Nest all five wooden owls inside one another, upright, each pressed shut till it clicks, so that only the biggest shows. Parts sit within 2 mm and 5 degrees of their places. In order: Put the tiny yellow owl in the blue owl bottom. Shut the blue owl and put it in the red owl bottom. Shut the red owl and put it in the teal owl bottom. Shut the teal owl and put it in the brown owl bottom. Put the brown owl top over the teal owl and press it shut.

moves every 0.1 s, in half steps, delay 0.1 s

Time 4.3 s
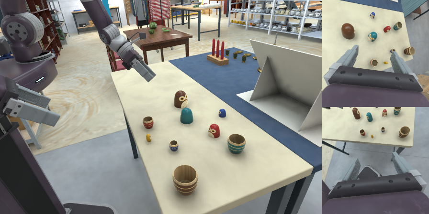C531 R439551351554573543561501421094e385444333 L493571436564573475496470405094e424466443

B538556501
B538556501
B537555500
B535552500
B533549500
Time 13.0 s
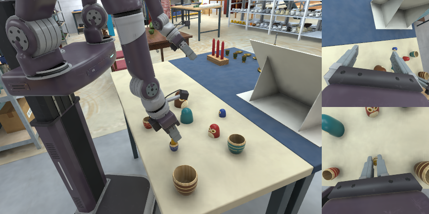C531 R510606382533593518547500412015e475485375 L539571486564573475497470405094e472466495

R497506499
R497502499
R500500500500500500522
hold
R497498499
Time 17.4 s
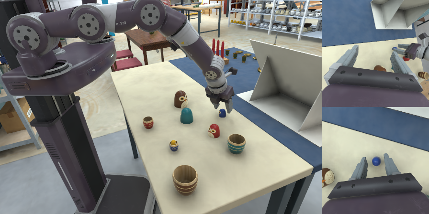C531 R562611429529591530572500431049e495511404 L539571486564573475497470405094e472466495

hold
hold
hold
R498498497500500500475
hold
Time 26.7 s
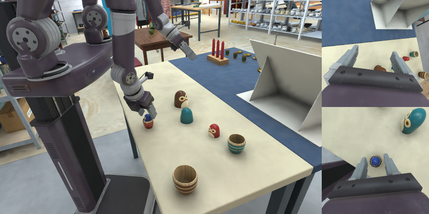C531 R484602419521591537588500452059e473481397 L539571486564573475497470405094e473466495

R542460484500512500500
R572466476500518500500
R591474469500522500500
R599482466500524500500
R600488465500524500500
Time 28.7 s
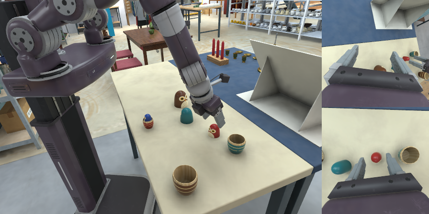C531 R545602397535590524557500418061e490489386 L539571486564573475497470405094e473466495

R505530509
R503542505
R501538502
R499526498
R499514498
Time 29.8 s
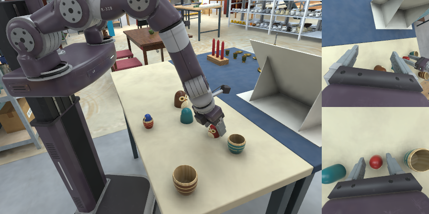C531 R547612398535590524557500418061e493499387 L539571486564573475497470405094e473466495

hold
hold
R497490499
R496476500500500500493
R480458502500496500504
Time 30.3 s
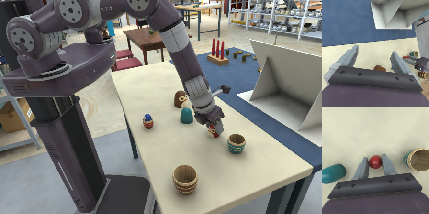C531 R547611398535590524557500418040e493498387 L539571486564573475497470405094e473466495

R454438509500492500500
R428434513500488500500
R407442516501484502500
R395454519501480502500
R390464519501480502500e464446503
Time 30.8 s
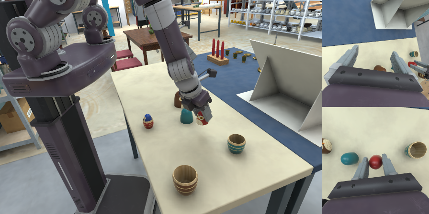C531 R533597401534590527564499423040e486481387 L539571486564573475497470405094e473466495

R389470520501478502500
R389476520501478502500e479478501 Le496504498
R386482520501478502500
R385486518499476503500
R386496520499476503500
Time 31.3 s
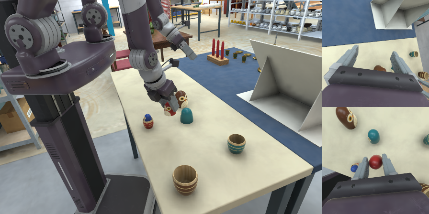C531 R504589407528590533577499437040e476469388 L539571486564573475497470405094e472466495

R391506521501476502500
R413516515501480502500
R447522509501486502500e481524500 Le502500499
R473518505
R488508500
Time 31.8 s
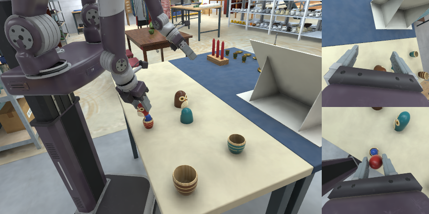C531 R480592411521590537588499452040e469470389 L539571486564573475497470405094e473466495

hold
hold
R498498501
R501498506
R508500516
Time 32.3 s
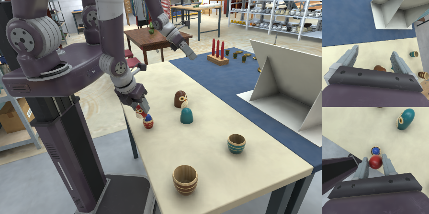C531 R479593412520591537588500453040e469471389 L539571486564573475497470405094e473466495

R514510527
R518520534
R513528529
R507536515
R499534503
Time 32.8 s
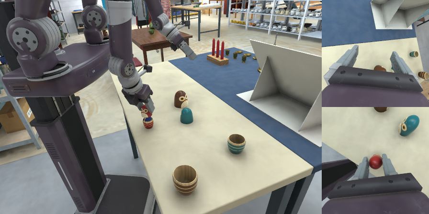C531 R483598419520591537588500453040e472476396 L539571486564573475497470405094e473466495

R496524498
R498516497
R497512499
R498510501
R500508500
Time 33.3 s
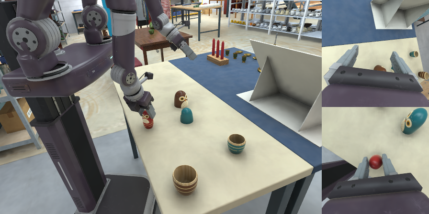C531 R483604419520590538588500453040e474483397 L539571486564573475497470405094e472466495

R499506498
hold
hold
R497494499
R501478497
R514458489500504500500
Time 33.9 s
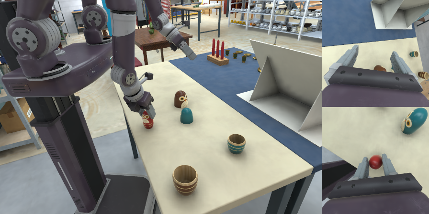C531 R483604419520590538588500453040e474483397 L539571486564573475497470405094e473466495

R530446480500510500500
R549448466500518500500
R568456454500522500500
R580464447500524500500
R583470443500524500500
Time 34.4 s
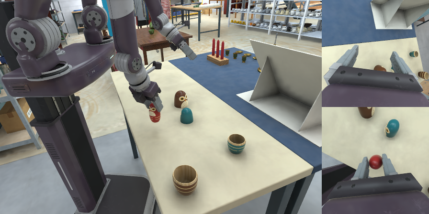C531 R494592412525590535582500442040e472471391 L539571486564573475497470405094e473466495

R583472443499524498500
R583476443499524498500
R583480443499524498500
R585482444499522498500
R585484444499522498500
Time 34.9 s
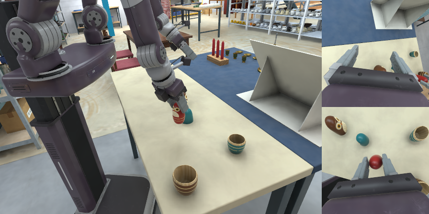C531 R517585396531590529567501426040e476468383 L539571486564573475497470405094e472466495

R587488443499522498500
R586492441499520498500
R584496442499520498500
R579504445499518498500
R572512452499516498500
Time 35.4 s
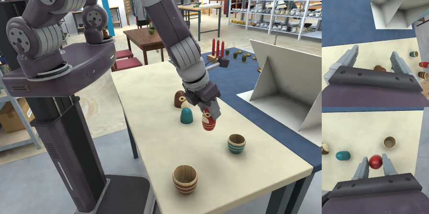C531 R540583379536591522551501414040e481473376 L539571486564573475497470405094e472466495

R549516468499512498500
R524518486501506497500
R507512496
hold
R498498501
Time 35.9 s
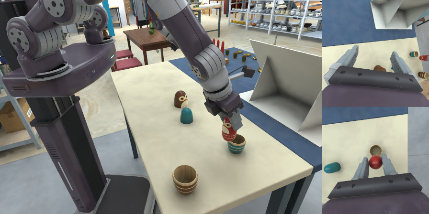C531 R552587371538590519543500410040e486482373 L539571486564573475497470405094e472466495

hold
hold
R508500505
R519502512
R529510517
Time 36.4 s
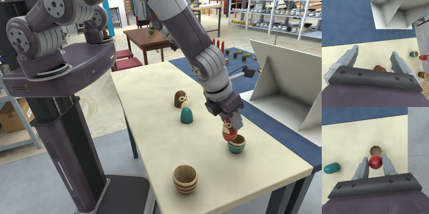C531 R553587372538590519544500410040e487484374 L539571486564573475497470405094e472466495

R536520518
R526530512
R510540505
R501540502
R498536501
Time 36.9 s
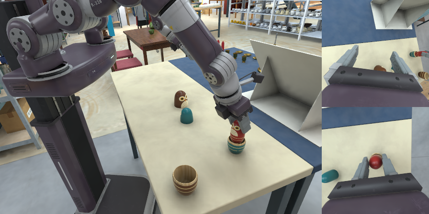C531 R560594375538591519544500410040e491492375 L539571486564573475497470405094e472466495

R497528499
R497522499
R497514499
R497508499
R497502499
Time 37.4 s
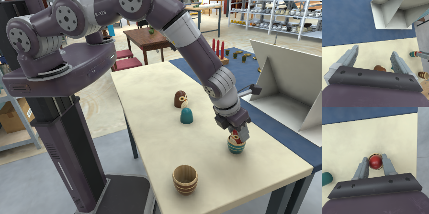C531 R560602375538590519543500410040e492499375 L539571486564573475497470405094e472466495

R497502499500500500521
hold
R498498501
hold
hold
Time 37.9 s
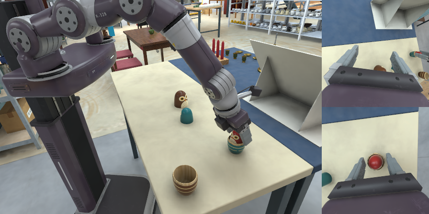C531 R560603375538590519543500410061e492499375 L539571486564573475497470405094e472466495

R497496499
hold
hold
hold
R498484501
R497468502
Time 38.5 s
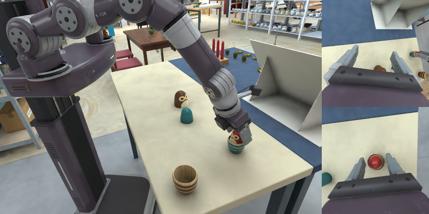C531 R560602375538590519543500410061e492499375 L539571486564573475497470405094e472466495

R490456506
R483450515500496500512
R464456541500490500500
R446466565500486500500
R434478577500482500500
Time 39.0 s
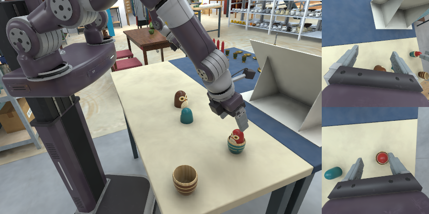C531 R555591382538590521548500412073e489487378 L539571486564573475497470405094e472466495

R427488584500480500500
R425496585501478502500
R425502585501478502500
R425508585501478502500e491484547
R426514582501478502500e496490547
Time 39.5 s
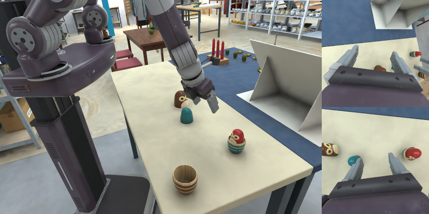C531 R537589405534590527563499423073e484476389 L539571486564573475497470405094e472466495

R430524577502478499500
R438532568502480499500
R457530545501486502500
R477526523
R489516509
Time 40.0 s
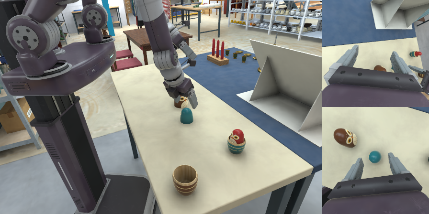C531 R522596422529590532575500434073e483478400 L539571486564573475497470405094e473466495

R496504500502498499500
hold
hold
R501508506
R506522510
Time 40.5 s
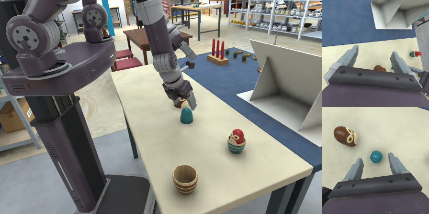C531 R522598423529590533576500435073e484480401 L539571486564573475497470405094e473466495

R505540509
R504552507
R501548502
R499536498
R496520498
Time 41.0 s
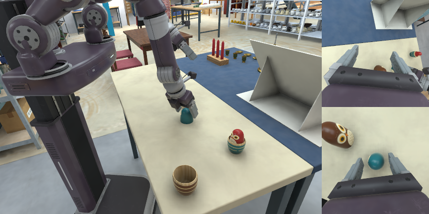C531 R523610425528590533576500435073e487491403 L539571486564573475497470405094e473466495

R496510498
hold
hold
hold
R497498499500500500474
hold
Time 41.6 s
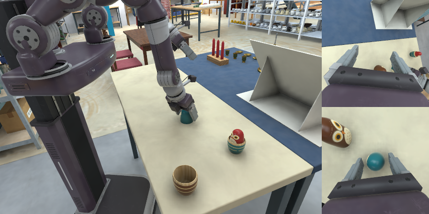C531 R523612425529590533576500435073e488494403 L539571486564573475497470405094e473466495

hold
hold
R499490498
R499476498500500500492
R504456491500502500500
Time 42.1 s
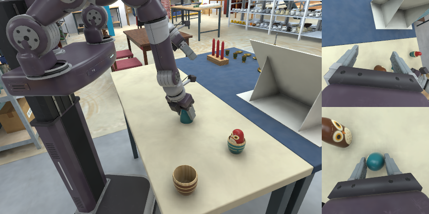C531 R523611425529590533576500435052e487493403 L539571486564573475497470405094e473466495

R509436476500506500500
R519426458500510500500
R530428438500514500500
R538438423500518500500
R541450417500520500500
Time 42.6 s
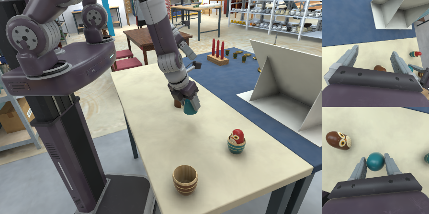C531 R528595416531590531571500429052e484479396 L539571486564573475497470405094e473466495

R543458413500520500500
R546466409500520500500
R547472407500520500500
R548480406500520500500
R548490408497520499500
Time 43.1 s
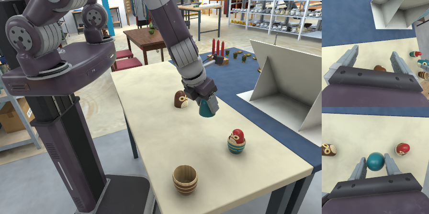C531 R540584392536590525556501417052e483473382 L539571486564573475497470405094e473466495

R543502413497518499500
R534510433499514498500
R520518460499510498500
R509516483
R501508497
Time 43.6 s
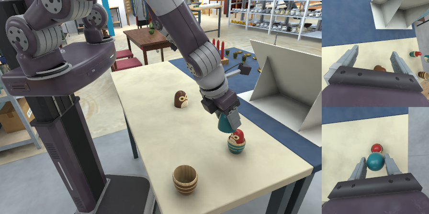C531 R550586371539590519544500410052e485480372 L539571486564573475497470405094e473466495

hold
hold
hold
R508500505
R521502511
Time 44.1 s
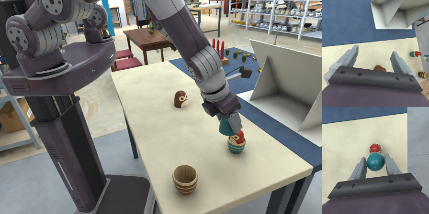C531 R550587371539590519543500410052e486481372 L539571486564573475497470405094e473466495

R535508519
R541516522
R530528515
R514538508
R503538501
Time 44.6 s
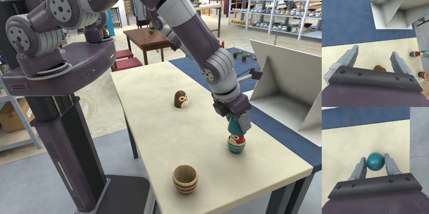C531 R559591375539590519543500410052e490489375 L539571486564573475497470405094e473466495

R497534499
R497526499
R498518501
R497512499
R497510499
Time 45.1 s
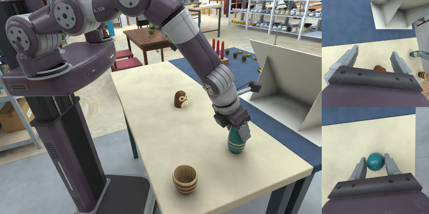C531 R560600375539590519543500410052e492496375 L539571486564573475497470405094e473466495

R497508499
R497508499
R497508499
hold
hold
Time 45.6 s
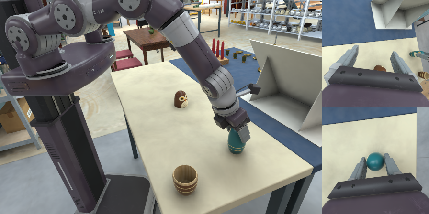C531 R559601375540590519543500410052e492498375 L539571486564573475497470405094e473466495

R497496499
R496480498
R487454494500502500500
R472436484500504500500
R450434472500506500500
R434440460500510500500
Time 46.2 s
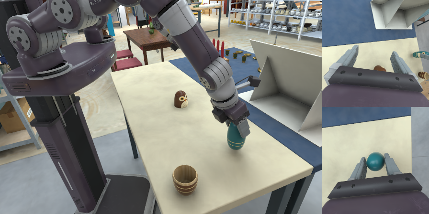C531 R556592373540590518541500409052e487485373 L539571486564573475497470405094e473466495

R424452452501512502500
R421462450501512502500
R418468449501514502500
R414472449499514503500
R414478449499514503500
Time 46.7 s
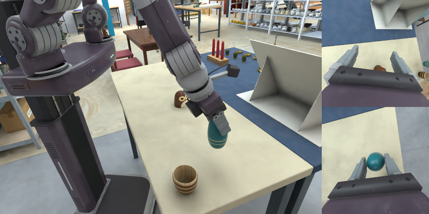C531 R538581361542590514531500405052e477471367 L539571486564573475497470405094e473466495

R412482448501516502500
R412488448500518500500
R415494448500516500500
R419504451499516503500
R429514456499516503500
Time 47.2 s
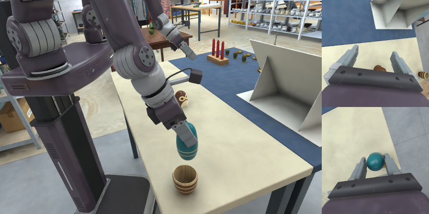C531 R515577346544589507517500401052e464463359 L539571486564573475497470405094e473466495

R452520471500510500500
R475520485500506500500
R488512496
hold
hold
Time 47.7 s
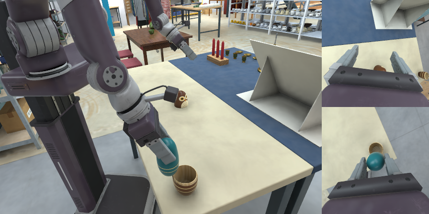C531 R504581339544590504508500400052e459465354 L539571486564573475497470405094e473466495

hold
hold
R513500502
R528502504
R541512506
R549520503
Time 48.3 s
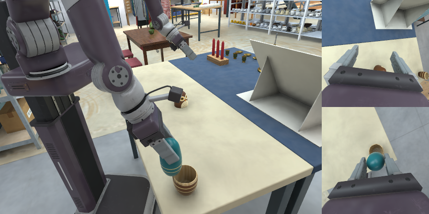C531 R507582340543590504508500400052e461466355 L539571486564573475497470405094e473466495

R533534504500500500504
R513544502
R500546500499500498500
R496544500
R496536500
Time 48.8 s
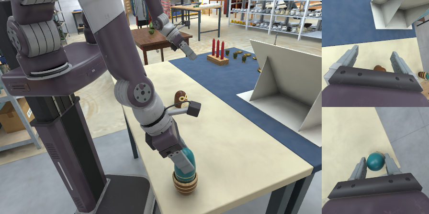C531 R514592340543590504508500400052e468476353 L539571486564573475497470405094e473466495

R498526501
R498516501
R498510501
hold
R496500500500500500521
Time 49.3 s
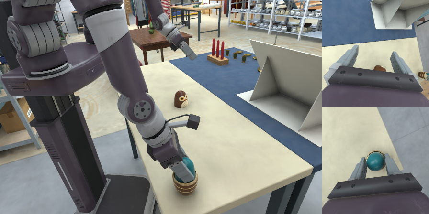C531 R514599340544590504508500400052e470483352 L539571486564573475497470405094e473466495

hold
R498498501
hold
hold
hold
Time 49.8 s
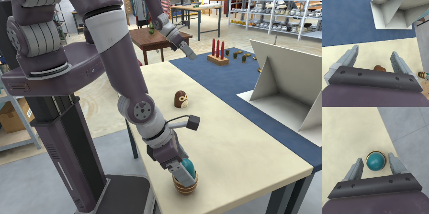C531 R514600340543590504508500400073e470483352 L539571486564573475497470405094e473466495

hold
R498498501500500500474
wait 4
R498498501500500500493
R498496501500500500504
hold
R497496502
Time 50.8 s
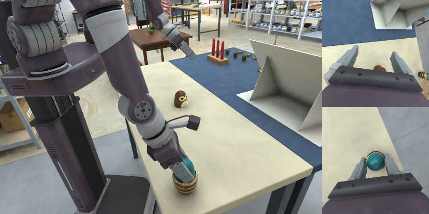C531 R514600340543590504508500400052e470483352 L539571486564573475497470405094e473466495

R497498502
R498500501499500498521
hold
R498498501500500500500
hold
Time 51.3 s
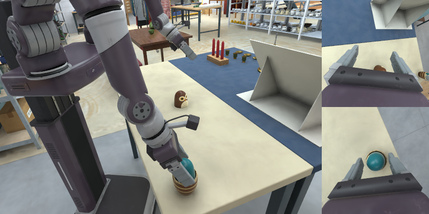C531 R514600340544590503508500400073e469483352 L539571486564573475497470405094e473466495

hold
R497484502
R497466502
R498450504
R499442510500498500512
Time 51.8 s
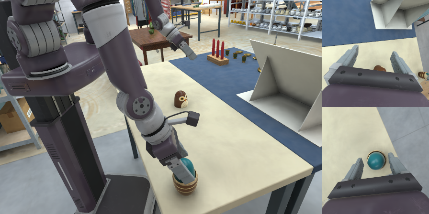C531 R514596340544590503508500400073e469479353 L539571486564573475497470405094e473466495

R500446535500490500500
R501456564500482500500
R501468591501478502500
R501480607501474502500
R501488611502470499500
